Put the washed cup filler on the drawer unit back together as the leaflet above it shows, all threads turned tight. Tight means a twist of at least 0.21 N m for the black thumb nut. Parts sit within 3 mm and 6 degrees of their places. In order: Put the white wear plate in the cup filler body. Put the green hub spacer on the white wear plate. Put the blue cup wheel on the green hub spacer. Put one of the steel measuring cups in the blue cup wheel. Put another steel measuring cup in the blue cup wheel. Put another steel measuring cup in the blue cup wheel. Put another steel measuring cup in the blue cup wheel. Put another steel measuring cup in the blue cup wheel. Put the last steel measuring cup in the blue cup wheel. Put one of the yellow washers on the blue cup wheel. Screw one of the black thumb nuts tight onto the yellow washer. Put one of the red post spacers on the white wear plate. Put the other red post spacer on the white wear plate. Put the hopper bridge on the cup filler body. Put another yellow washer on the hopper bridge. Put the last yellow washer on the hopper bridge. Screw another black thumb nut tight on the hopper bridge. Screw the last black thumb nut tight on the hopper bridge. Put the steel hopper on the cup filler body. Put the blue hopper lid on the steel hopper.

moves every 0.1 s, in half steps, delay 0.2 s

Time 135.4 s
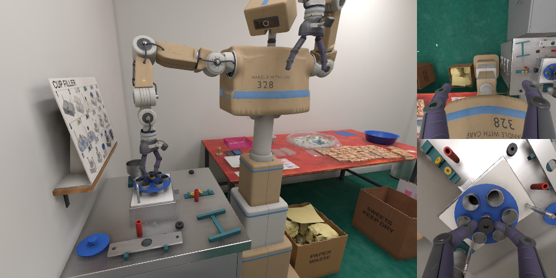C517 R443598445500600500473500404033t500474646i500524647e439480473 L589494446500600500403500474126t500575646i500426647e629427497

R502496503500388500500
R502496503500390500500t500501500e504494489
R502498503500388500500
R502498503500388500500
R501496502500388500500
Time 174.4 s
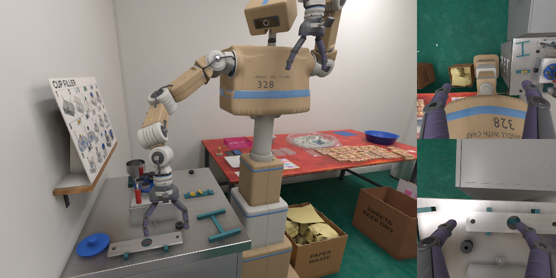C517 R468622390507597475403500475111t500436646i500563647e458528456 L589494446500600500403500474126t500575646i500426647e629426497

R501530504
R501524504
R502516503
R501510502
R502506503
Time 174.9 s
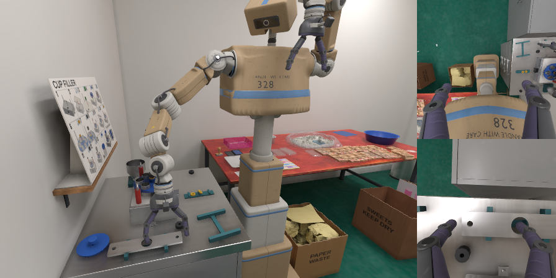C517 R468629390507597475403500475111t500436646i500563647e462532454 L589494446500600500403500474126t500575646i500426647e629426497

hold
R501498504
Rt500507500i500495500
hold
Ri500495500
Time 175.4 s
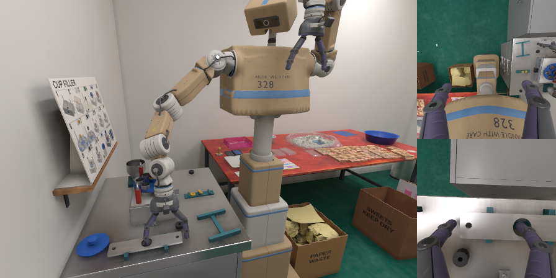C517 R468631390507597475403500475108t500437646i500563647e463532454 L589494446500600500403500474126t500575646i500426647e629426497

Ri500495500
Ri500495500
Rt500501500i500495500
Rt500503500i500494500
Ri500499500
Ri500495501
Rt500509501i500484501
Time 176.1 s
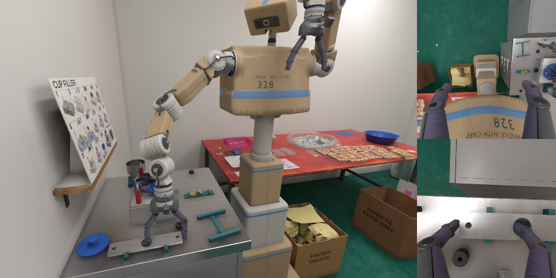C517 R468631390507597475403500475094t500444646i500554646e463532454 L589494446500600500403500474126t500575646i500426647e629426497

Rt500515501i500473500
Rt500518500i500471498
R502494503t500519500i500471498
R502482503
R502466506
R494446519498492501500
R487430532498480501500
R481430547500468500500
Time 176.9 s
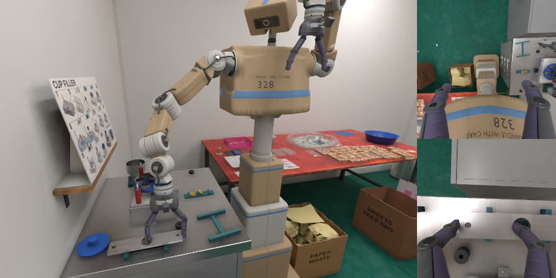C517 R468628390507597475403500475091t500445646i500552647e461531455 L589494446500600500403500474126t500575646i500426647e629426497

R480440553500462500500
R478448557500460500500
R478452557500460500500
R477454555502460499500
R477454553502458499500
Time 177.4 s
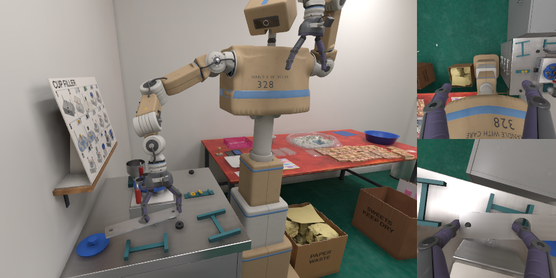C517 R463612403513597477415499447091t500445646i500552647e445514466 L589494446500600500403500474126t500575646i500426647e629426497

R477456553501458502500
R477458553501460502500
R475458554501460502500
R475458554501460502500
R477460555501460502500
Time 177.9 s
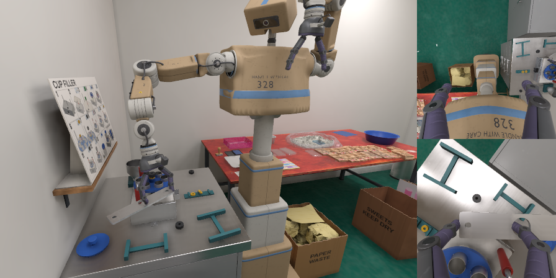C517 R457602416520597485440499420091t500445646i500552647e439495469 L589494446500600500403500474126t500575646i500426647e629426497

R475460557501460502500
R478464560500460500500
R477466563500460500500
R477470565499462498500
R475474569499462498500
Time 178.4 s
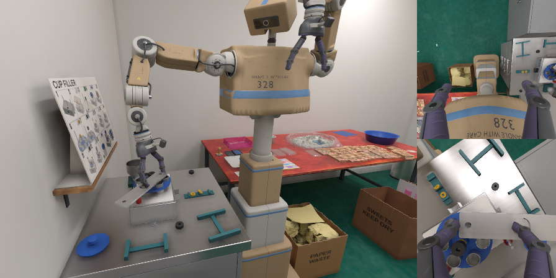C517 R451593429522597492469500405091t500445646i500552647e440479469 L589494446500600500403500474126t500575646i500426647e629426497

R474478578500460497500
R471482585502460499500
R471488585502462499500
R473490581499464498500
R479492561499474498500
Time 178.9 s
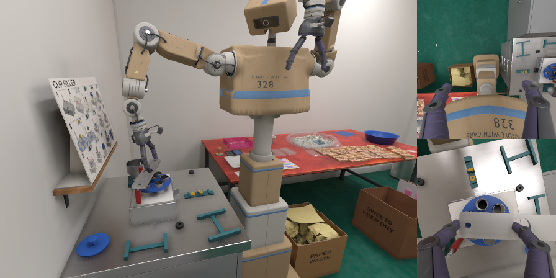C517 R443588449525597502507500400091t500445646i500552647e443467470 L589494446500600500403500474126t500575646i500426647e629426497

R487494540500484500500
R496496521500492500500
hold
hold
hold
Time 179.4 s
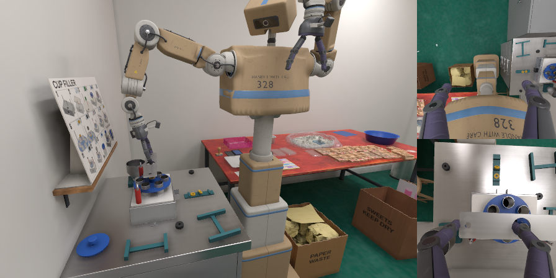C517 R439587461525597506525499403091t500445646i500552647e443466471 L589494446500600500403500474126t500575646i500426647e629426497

R491498502
R479498499
R462500493
R452504489
R453512491498500501500
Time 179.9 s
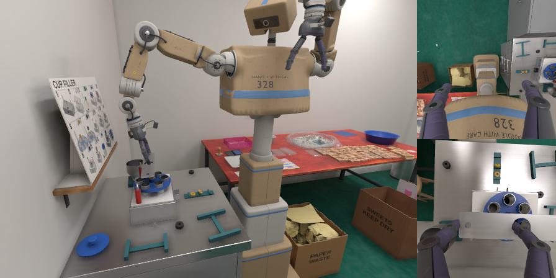C517 R436587460525597506525500403091t500445646i500552647e443467471 L589494446500600500403500474126t500575646i500426647e629426497

R465518494
R482520496
R496518501
R502516503
R502516503
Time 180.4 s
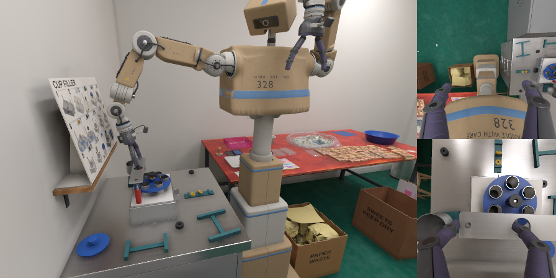C517 R426592458525597506525499403091t500445646i500552647e441475471 L589494446500600500403500474126t500575646i500426647e629426497

R502518503
R502522503
R501520502
R502516503
hold
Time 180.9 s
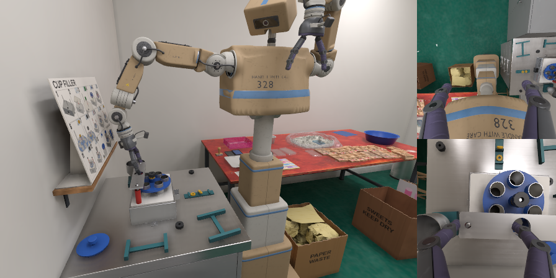C517 R426599458525597506525500403091t500445646i500552647e439481471 L589494446500600500403500474126t500575646i500426647e629426497

hold
R501496502
hold
hold
Rt500515500i500479499
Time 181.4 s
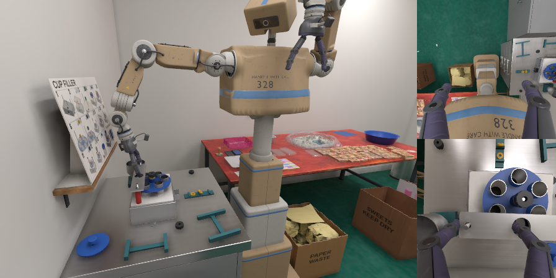C517 R426600458525597506525500403091t500445646i500552647e439482471 L589494446500600500403500474126t500575646i500426647e629426497

Rt500505500i500493500
Rt500499500i500501500
Rt500497500i500503500
Rt500495500i500505500
Rt500493500i500508500
Rt500496500i500506500
hold
Rt500501500
hold
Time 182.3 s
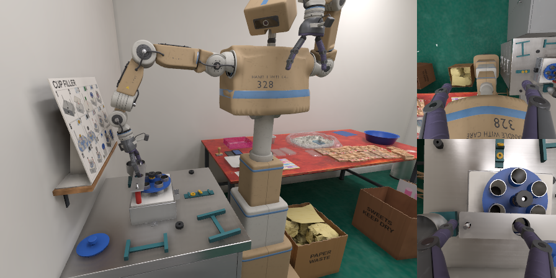C517 R426600458525597506525499403107t500437646i500561647e439483471 L589494446500600500403500474126t500575646i500426647e629426497

R502494503
R502486503
R504476505t500506500i500495500
R511470504t500512500i500489500
R521470504497504500500t500511500i500489500
R536476505494508499500t500508500i500489500
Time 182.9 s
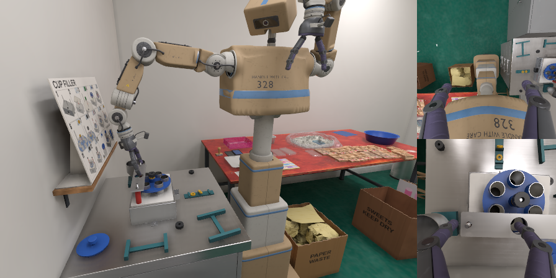C517 R427597458525597505525499403101t500441646i500559647e439480471 L589494446500600500403500474126t500575646i500426647e629426497

R552482509493510500500t500504500i500489500
R573488510492512503500t500504500i500489500
R593494510489514506500t500505500i500489500
R603504510488514507500t500508500i500488500
R608514513487514510500t500508500i500488500
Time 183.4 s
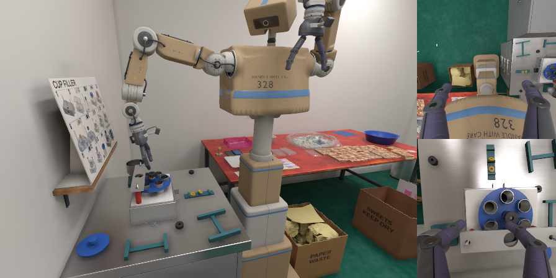C517 R442593459522597497516493401069t500454646i500540647e441470473 L589494446500600500403500474126t500575646i500426647e629426497

R606526510487514510500t500509500i500489500
R602536508487516510500t500512500i500494500
R594548509487516510500t500512500i500496500
R590554510488514511500t500502500i500494499
R588558514490512513500t500506498i500487496
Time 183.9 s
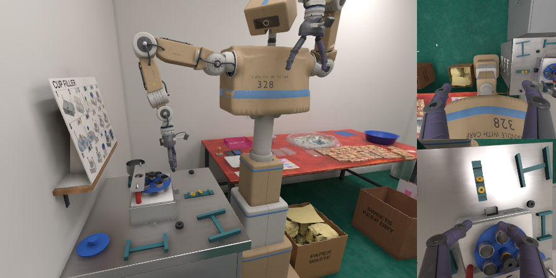C517 R466600460514598485504484401043t500468646i500527647e439475473 L589494446500600500403500474126t500575646i500426647e629426497

R585560513492512516500t500503500i500500499
R578558516495510516500i500504501
R568550514495508516500
R550534513497506512500
R530520510499504508500
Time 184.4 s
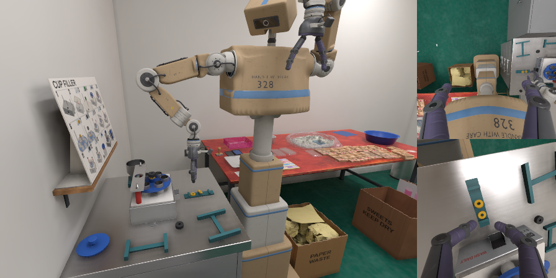C517 R489617463499597477497477403034t500474646i500524646e441513475 L589494446500600500403500474126t500575646i500426647e629426497

R514510505
R505502504
hold
hold
hold
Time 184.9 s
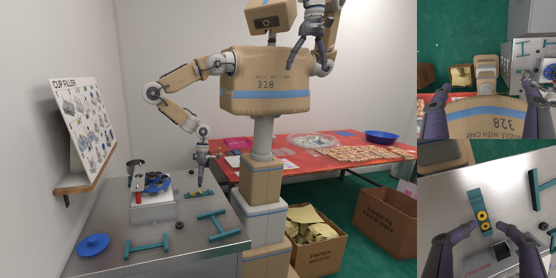C517 R493620464495597477496476403034t500474646i500525647e444521476 L589494446500600500403500474126t500575646i500426647e628426497

hold
hold
R500498503
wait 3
R501506504498500501500
R501514504498498501500
R501526504
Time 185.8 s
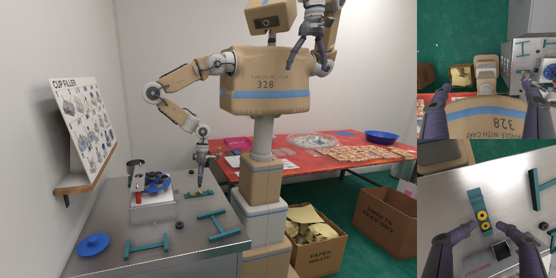C517 R492620464495597477496476403034t500474646i500525647e444521476 L589494446500600500403500474126t500575646i500426647e628426497

R502532503
R502528503
R502520503
R502514503
R502512503
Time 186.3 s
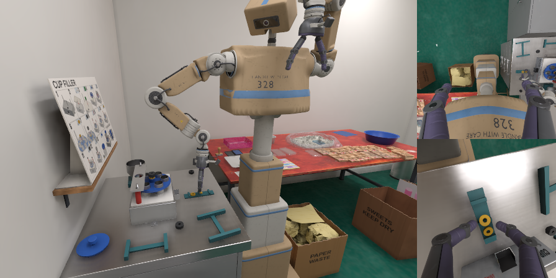C517 R492628464494597476497476403034t500474646i500525647e446526477 L589494446500600500403500474126t500575646i500426647e628426497

hold
R500500503
hold
Rt500505500i500495500
hold
Rt500505500i500495500
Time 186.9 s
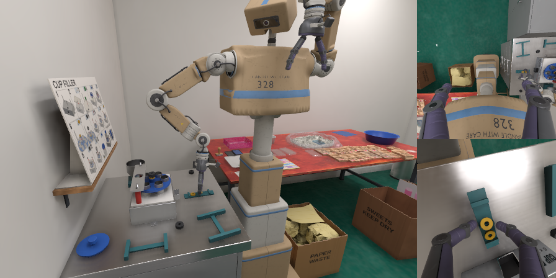C517 R492630464494597476497476403034t500474646i500525647e447527477 L589494446500600500403500474126t500575646i500426647e628426497

Rt500505500i500495500
Rt500505500i500495500
Rt500505500i500495500
Rt500501500i500499500
Rt500504498i500494498
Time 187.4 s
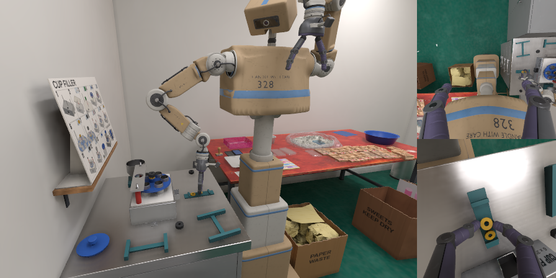C517 R492630464494597476497476403020t500481646i500518647e447527477 L589494446500600500403500474126t500575646i500426647e628426497

Rt500507497i500491496
hold
R501492502
R501480502t500505499i500495499
R492466496500502497500
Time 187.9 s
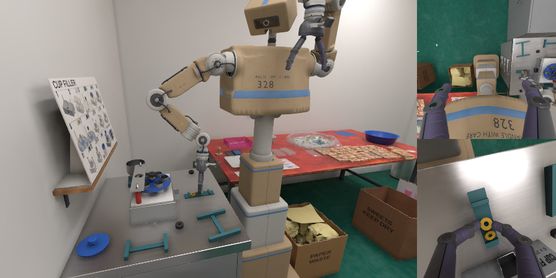C517 R492630464494597476497476403018t500482646i500517646e447527477 L589494446500600500403500474126t500575646i500426647e628426497

R478452484502506489500
R457442470504512482500
R440438458506516475500t500504498
R430436450507518472500
R430436450507520472500i500493498
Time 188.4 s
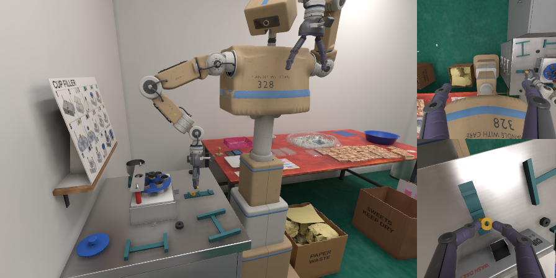C517 R486620459502597478489478403018t500483646i500518647e442515475 L589494446500600500403500474126t500575646i500426647e628426497

R429438449503520475500i500492497
R429440446502522476500t500505498i500491497
R429442443502522476500t500506498i500490497
R428444442500522477500i500492497
R430448440499524478500i500491497
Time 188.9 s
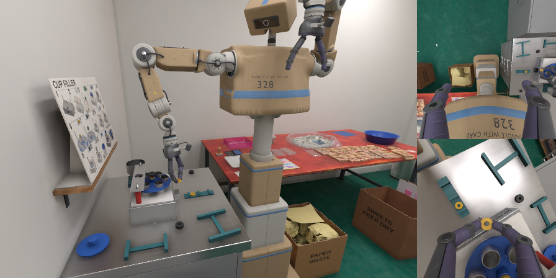C517 R466603443522595479464488407018t500483646i500517647e438483473 L589494446500600500403500474126t500575646i500426647e629426497

R430448438497526477500t500505499i500492498
R435452441497526477500t500506498i500491497
R438456444495526476500
R443464448493526478500
R450472450493526480500
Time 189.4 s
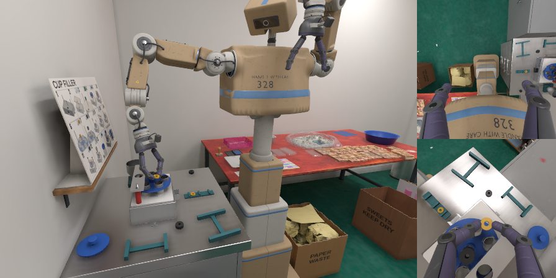C517 R448590427535589471442496418018t500483646i500517647e439478474 L589494446500600500403500474126t500575646i500426647e629426497

R461480459492524483500
R477488473493518490500
R489494486494510495500
Rt500504499i500494498
hold
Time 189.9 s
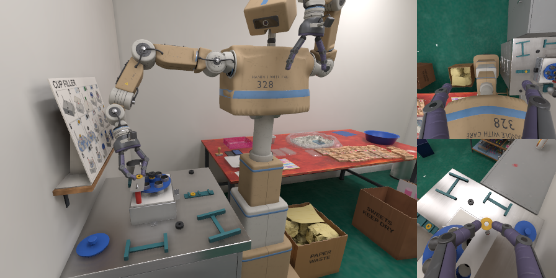C517 R439586417540582460429500430018t500483646i500517647e438483475 L589494446500600500403500474126t500575646i500426647e629426497

R502496503
hold
R498498507
R492502513
R489510518
